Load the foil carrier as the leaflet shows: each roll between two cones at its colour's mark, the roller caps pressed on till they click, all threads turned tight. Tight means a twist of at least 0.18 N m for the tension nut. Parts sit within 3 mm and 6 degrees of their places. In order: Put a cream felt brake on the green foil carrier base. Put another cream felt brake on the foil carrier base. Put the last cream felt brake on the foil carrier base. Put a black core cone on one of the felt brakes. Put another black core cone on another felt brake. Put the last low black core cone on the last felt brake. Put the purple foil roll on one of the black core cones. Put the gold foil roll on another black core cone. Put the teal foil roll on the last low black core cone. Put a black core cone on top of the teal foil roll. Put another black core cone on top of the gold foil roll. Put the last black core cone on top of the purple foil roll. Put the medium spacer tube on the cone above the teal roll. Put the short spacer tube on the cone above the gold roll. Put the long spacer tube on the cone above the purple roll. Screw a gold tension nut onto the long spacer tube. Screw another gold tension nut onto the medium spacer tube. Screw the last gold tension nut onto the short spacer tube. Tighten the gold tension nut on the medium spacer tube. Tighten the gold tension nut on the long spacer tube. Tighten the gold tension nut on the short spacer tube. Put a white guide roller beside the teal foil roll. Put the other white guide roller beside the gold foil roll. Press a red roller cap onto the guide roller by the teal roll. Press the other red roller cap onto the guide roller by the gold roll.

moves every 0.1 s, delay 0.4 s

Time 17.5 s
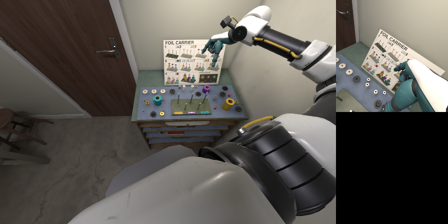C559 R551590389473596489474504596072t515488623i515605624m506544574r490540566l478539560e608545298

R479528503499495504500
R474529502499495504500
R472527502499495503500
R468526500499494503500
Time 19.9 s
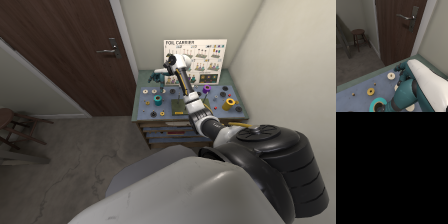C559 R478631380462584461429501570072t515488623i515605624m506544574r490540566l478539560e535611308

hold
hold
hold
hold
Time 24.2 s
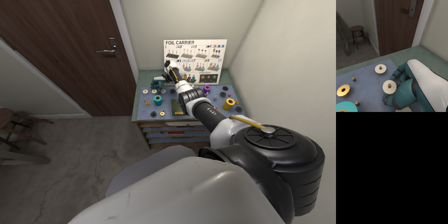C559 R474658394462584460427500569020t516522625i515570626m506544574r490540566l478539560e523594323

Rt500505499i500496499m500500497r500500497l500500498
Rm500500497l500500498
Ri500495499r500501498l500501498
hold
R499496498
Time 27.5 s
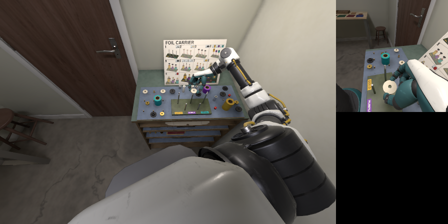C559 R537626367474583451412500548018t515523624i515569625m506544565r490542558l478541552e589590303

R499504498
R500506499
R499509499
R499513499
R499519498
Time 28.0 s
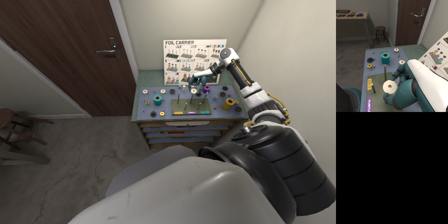C559 R537627367474583451412500547018t515523624i515569625m506544567r490542560l479541554e589590303

R500524498
R499527499
R499529499
R499529499t501504500m500500501r500499501
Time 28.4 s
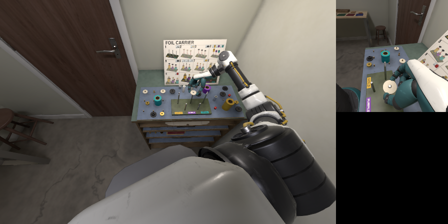C559 R537631367474583451412500548018t515523624i515569625m506544567r490542560l479541554e588592302

R499528499
R499524499
R499520499
R499512499
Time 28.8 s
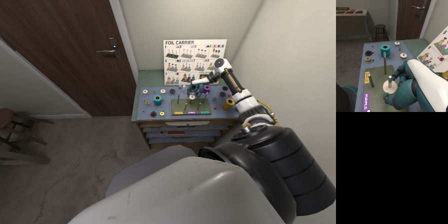C559 R537642366474583451412500548018t515524624i515570625m506544567r490542560l479541554e583598302

R500505498
hold
hold
hold
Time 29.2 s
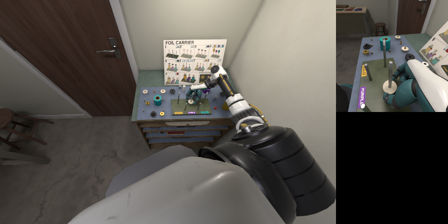C559 R537653366474583451412500548018t516523625i515569625m506544568r490541560l479541554e578602302

R499497499t500502500i500498500
R499496499t500499500i500501500
R499491499t500498500i500502500
R499485499t500496500i500504500
R500473499t500491500i500508500m500500502r500500502l500500501
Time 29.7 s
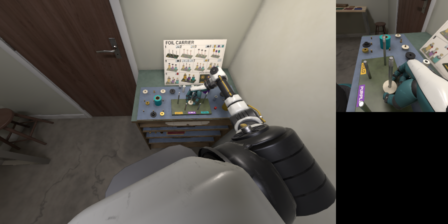C559 R537655366474583451412500548018t516524625i515570625m506544568r490541560l479541554e577602302

R500463499t500493500m500500504l500499503
R500452499m500500505r500500502l500498503
R499447499r500500502l501499503
R496449500501501500500m500500502r500500502l500500502
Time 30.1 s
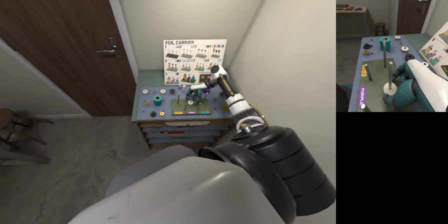C559 R537651366474583451412500548023t516520625i515573625m506544568r490541561l479541554e578601301

R491456502501502500500t499500500m500500501r500500502
R482468505501503500500m500500501r500500502l500500501
R473480508500503500500
R462493511500503500500r500499501
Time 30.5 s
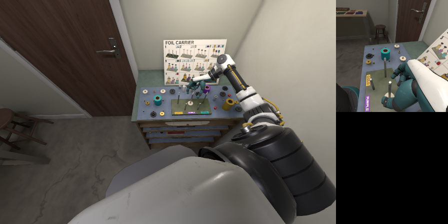C559 R537632366474584452412500548032t516515625i515579625m506544573r490541563l479539558e587594302

R453501514501504499500
R449508515502504499500
R448511516502504499500
R450515515502505499500
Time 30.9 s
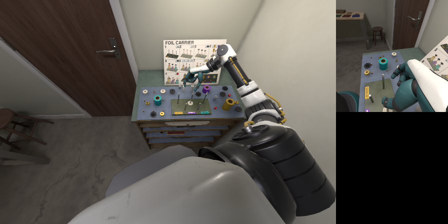C559 R529621369473584454414500551032t515514625i515579625m506544574r490541566l478539559e587591304

R451517515502505499500
R451519515502504499500
R452519514502504498500
R452520514502505498500
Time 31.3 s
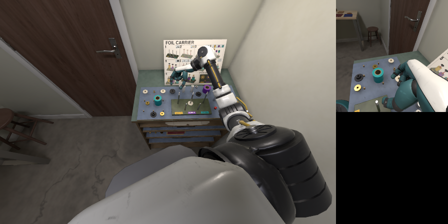C559 R509625376471585457417500556032t515515625i515579625m506544574r490540566l479539559e566602309

R452521514503505499500
R452522514503504499500
R454523514502504498500
R455524514502505498500
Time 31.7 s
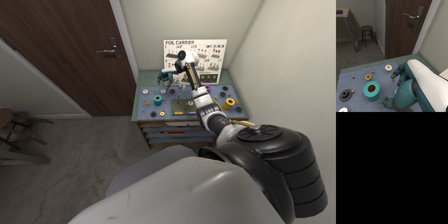C559 R489633383470587460421501561032t515515625i515579625m506544574r490540566l479539559e543607312

R459525513503505499500
R470524509503504499500
R482519505
R494511502
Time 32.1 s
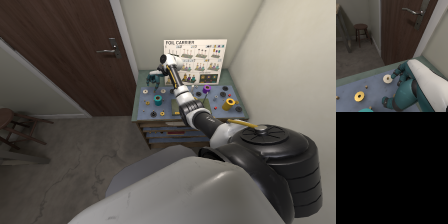C559 R469643389469588463424501565032t515515625i515579625m506544574r490540566l479539559e524604314

R499503500
hold
hold
R500505499
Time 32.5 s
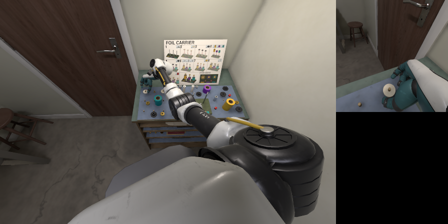C559 R458652393469589466427500568032t515515625i515579625m506544574r490540566l479539559e513596318

R501512500
R501513500
R500508499
R500503498
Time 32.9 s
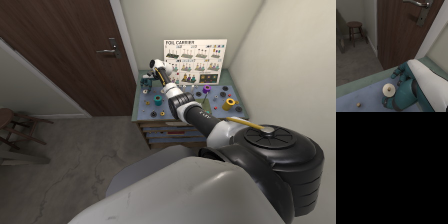C559 R458653393469589467427500568032t515515625i515579625m506544574r490540566l479539559e513596318

hold
hold
hold
Rt500512500i500488500
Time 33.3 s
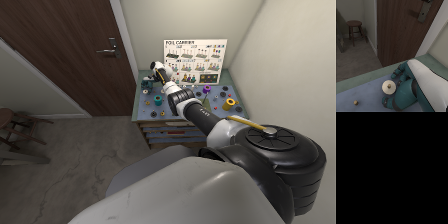C559 R458658393469589467427500568032t515515625i515579625m506544574r490540566l479539559e512593320

hold
Rt500508500i500492500
Rt500506499i500496499m500500499r500500499
Rt500508498i501493498m500500497r500500497l501500497
hold
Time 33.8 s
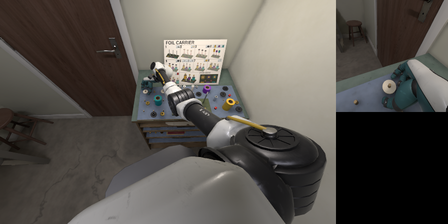C559 R459658393469589467427500568029t515516625i515577625m506544574r490540566l479539559e512593320

Rt500508498i501492499m500500497r500500497
Rt500505499i500495499m500500497r500500497l500500498
Rt500504499m500500497
Rm500500497r500501498l500501498
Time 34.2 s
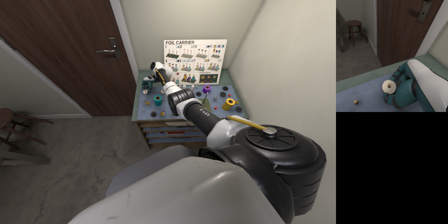C559 R459658393469589467427500569018t515524625i515569625m506544572r490540564l479539558e512593320

Rm500500499l500501499
R499496498
R499492498
R500487499
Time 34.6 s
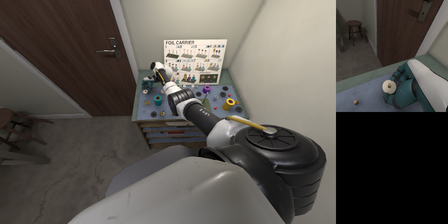C559 R459658393469589467427500569018t515523624i515569625m507544568r490540561l479539555e512593320

R500483499
R503481497
R509483494
R519482490500498500500
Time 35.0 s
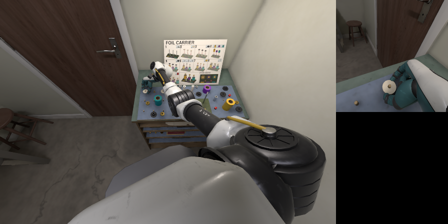C559 R458657393469589467427500569018t515523624i515569625m507544568r490541560l479540554e512593320

R529476485499495500500t501506499r500501500
R536471482499493500500t501507499i501494499m500500499
R539469480500493500500t500508499i501493499r499501499l500500499
R539469480500492500500t500509499i501492499m500500498r499501498l500501498
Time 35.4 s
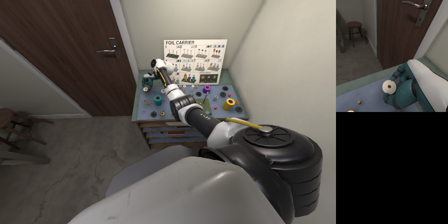C559 R461650392469589467427500568018t515523624i515569625m507544568r490541560l479540554e515598317

R540470479499492500500t500509498i501491498m500500497r500501497
R540470480499492501500l500501498
R541471480499492501500t501509498m500501498r500501498
R541472480499492500500
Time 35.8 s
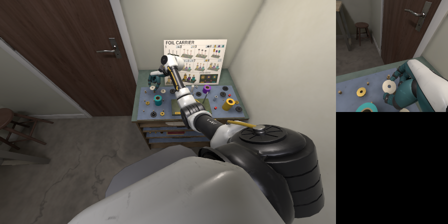C559 R476639385472589465421500562018t515524624i515569625m507544567r490542560l478540554e526606312

R542474479499492500500
R542477479499492500500
R542482479499493501500
R536492482499494501500
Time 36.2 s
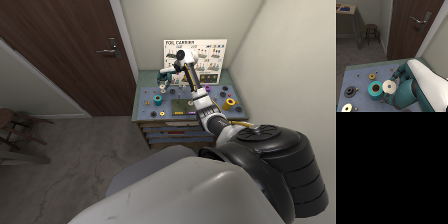C559 R493628377476589462415500553018t515524624i515569625m507545564r490543557l478542552e543608311

R526502487499495500500
R515510492499496500500
R507514496t500506499i501494499
R502512498t500505499i501496499m500499501r500499501l501500501
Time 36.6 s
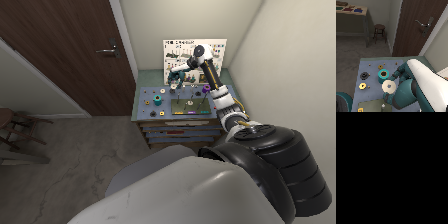C559 R510620369480589459410500544018t515524624i515569625m507545564r490543557l478542551e564604309

R500506499m500499503r500499502l501499502
Rr500499503
Rm500500503l500499502
hold
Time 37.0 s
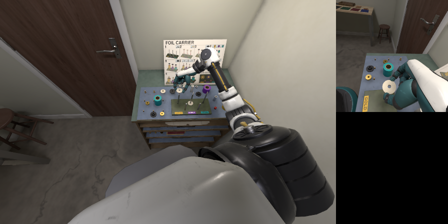C559 R516625366482589458408500540018t515523624i515569625m507545564r490543557l478542551e573602306

R499500499
R500502499
R500505499
R500506499
R499508499
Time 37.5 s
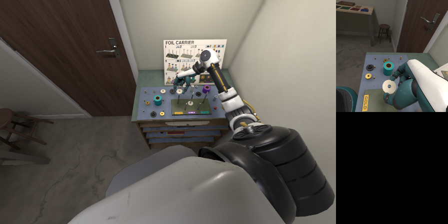C559 R516626366482589458408500540018t515524624i515570625m507544567r490542560l478540554e572602305

R499512499
R499518498
R500523498
R500527499
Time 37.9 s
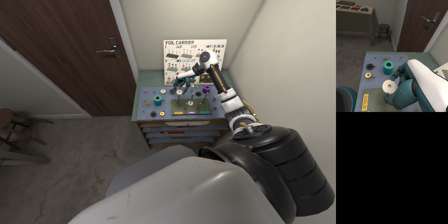C559 R516628366482589458408500540018t515524624i515570625m507544568r490542560l478540554e572603305

R499529499
R499529499
R499528499
R500525499
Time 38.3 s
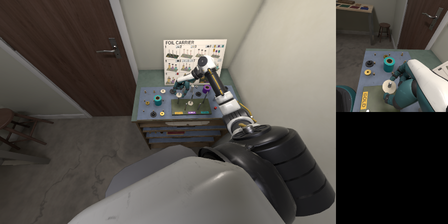C559 R516636366482589458408500540018t515524624i515570625m507544568r490542560l478540554e570606303

R499521498t501504499r500500501l501500501
R500513499
R499505499
R500500499
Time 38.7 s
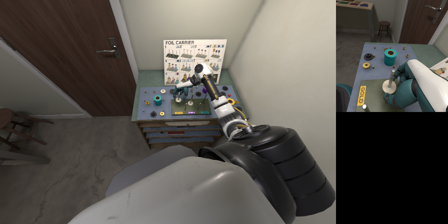C559 R516648366482589457408500540018t515524624i515570625m507544568r490542560l478540554e566609302

hold
hold
R499498499t500502500i500498500
R499495499t500499500i500499500
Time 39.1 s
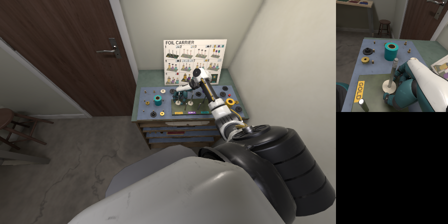C559 R516655366482589458408500540019t516523624i515569625m507544568r490542561l479540555e563611301

R500488501500501500500t500497500i500502500
R502481505500503500500t500496500i500504500
R504477514499508501500t500493500i500508500m500500502r500500501l500500501
R504477522499513501500i500507500m500500504r500500502l500500502
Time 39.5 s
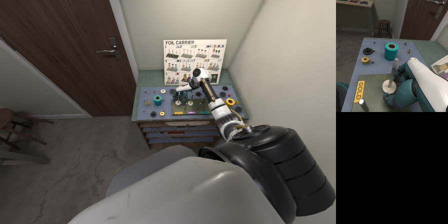C559 R516655366482589458408500540019t516523624i515570625m507544568r490542561l479540555e563611301

R499483531498516501500i500505500m500500505
R492490536498517501500r500500502l500500502
R484498537498518502500m500500503r500500502l500500502
R478503534498519502500
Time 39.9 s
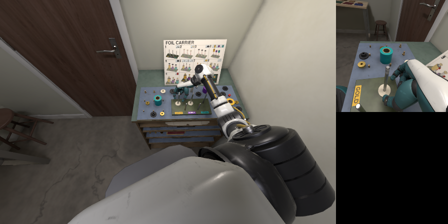C559 R517648370478588458412500547028t515517624i515576625m507544569r490542561l479540556e566609302

R471508528499519502500r500499501
R467510522499519501500r500499501l500499501
R463511514499518501500
R462511508499517502500r500499501
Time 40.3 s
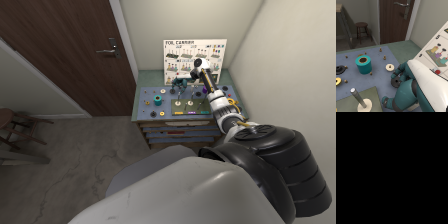C559 R513645385466586462426500567032t515515624i515579625m507544574r490542564l478540558e560606308

R467510501500514502500
R475508496500509501500l501500500
R487504495501504500500
hold
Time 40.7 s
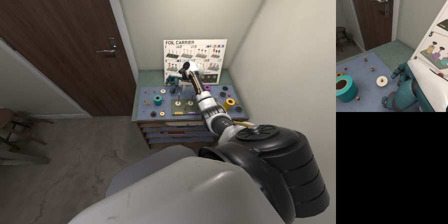C559 R499649394455584470445501584032t515515624i515579625m507544574r490541565l478539559e548608310

hold
R500505499
R499512499
R499513498
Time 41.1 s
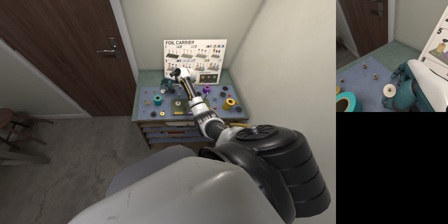C559 R491653394451584475455500589032t515515624i515579625m507544574r490540566l479539559e541612306

R499509499
R500504499
hold
hold
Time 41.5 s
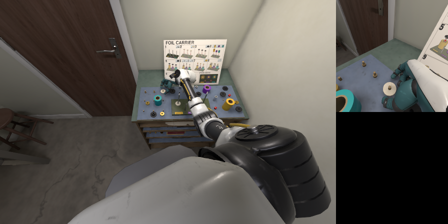C559 R490656394451584475455500589032t515515624i515579625m507544574r490540566l479539559e540612306

hold
Rt499512500i500488500
hold
Rt499508500i500492500
Rt500504499i501497499m500500499
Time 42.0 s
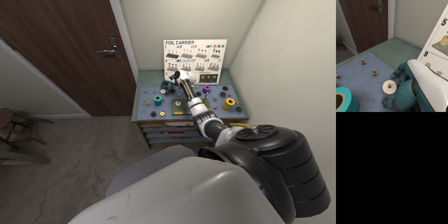C559 R491658394451584475455500589032t516515624i515579625m507544574r490540566l479539559e540612306

Rt500505499i501496499m500500497r500500497l500500498
hold
Rm500500497r500500497l500500497
Rt500504499m500500497r500500497
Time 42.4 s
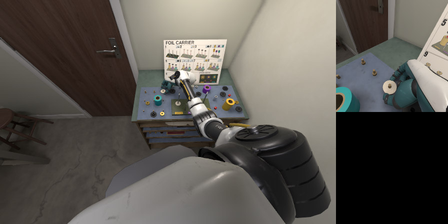C559 R491658394451584475455500589020t515522625i515570626m507544574r490540566l479539559e540612306

Rm500500497r500501498l500501498
hold
hold
R499494498
R499489498
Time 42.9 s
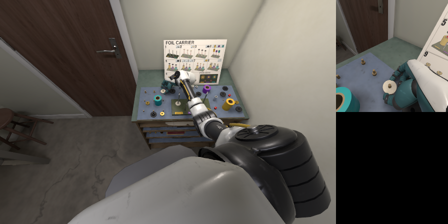C559 R491658394451584475455500589019t516523624i516570625m507544570r490540562l479539556e540612306

R500485499
R501482499
R503477498500499500500
R507472496500498500500
R517469492499496500500
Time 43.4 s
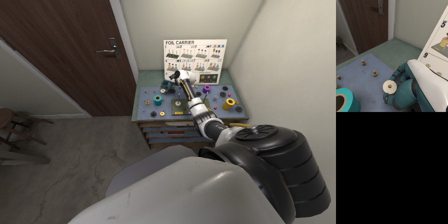C559 R490656394451584476455500589019t515523624i516570625m507544568r490541561l478540555e540613306

R528468488499493500500
R537469484500492500500
R542472482500491500500t501505499i500495499m500500499r500501499l500500499
R545476481500491500500t501506499i500494499m500500498r500501498l500500498
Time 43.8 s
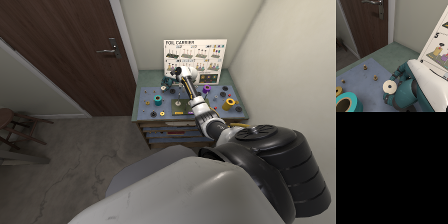C559 R492648394451584475454500589019t515523624i516570625m507544568r490541561l478540555e543612306

R546477481500491501500t501507499i500493499m500500497l500501498
R546479481499491501500t501508499i501492498m500500497r499501497l500501498
R547481481499491500500l500501498
R548483480500491500500t500508499i501492498m500501498r500501498
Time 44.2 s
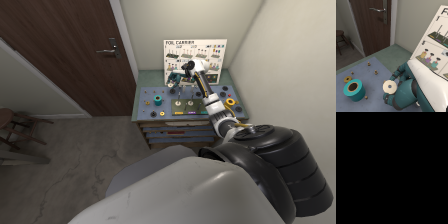C559 R506636388454584470446500584019t515523624i516570625m507544568r490541561l478540555e560609305

R548484480500491500500r500501498
R549486480500491501500
R549489480499492501500
R545494482499492500500
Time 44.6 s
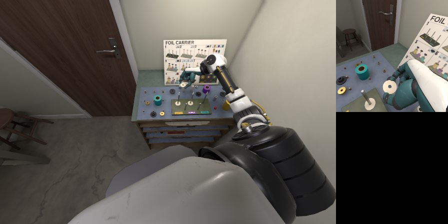C559 R525628380458584465435500576018t516523624i515569625m507544565r490542558l478541552e582598303

R539498484500493500500
R527504488500495500500
R515508493t501506499i501495499
R505507496t500504499i500497500m500499502r500499502l501500501
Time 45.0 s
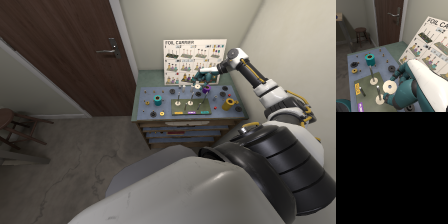C559 R545623372463584460427500568019t515523624i515569625m507545563r490543556l478541551e600578298

R501502498m500499503r500499503l501499502
Rm500499503r500499503
Ri501495499m500500502l500499502
hold
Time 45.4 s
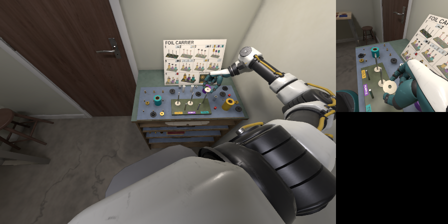C559 R557625367466584457422500563019t516523624i515569625m507545563r490543556l478541551e604570297

R499501499
R499503499
R499504499
R499506499
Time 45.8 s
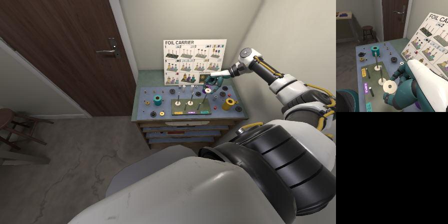C559 R558626367466584457422500562018t515523624i515570625m507544567r490542559l479540554e604570297

R499510499
R499515498
R499520498
R499525499
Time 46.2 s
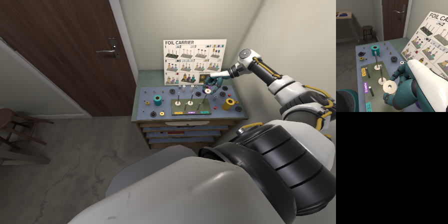C559 R558627367466584457422500562019t515523624i515570625m507544567r490542560l478540554e604572297

R499529499
R499530499
R499529499
R499527499
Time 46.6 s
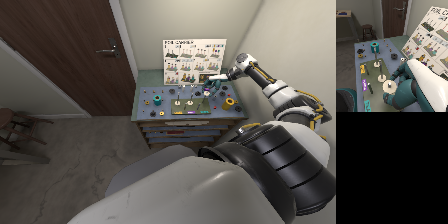C559 R558634367466583457422500562019t515523624i515570625m507544567r490542560l478540554e602578296

R499523499
R499518499
R499509499
R499502499
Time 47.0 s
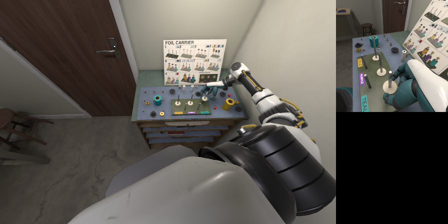C559 R558646367465583457422500562019t515523624i515570625m507544567r490542560l478540554e595588297

hold
hold
R499497499t500502500i500498500
R499496500t501500500i500499500
